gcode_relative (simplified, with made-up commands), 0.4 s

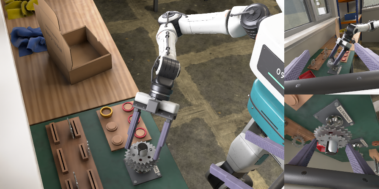R 518 -99 100, 54 46 -71, -65 76 0, 82. L 398 145 329, 35 -93 -14, -94 -35 -4, 128. Camera 819 542 1099, -29 -62 -73, -91 42 0

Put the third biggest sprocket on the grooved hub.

T1 G91 G1 X0.0 Y-0.4 Z-3.0 A-0.1 B-0.2 C0.0 S95.3
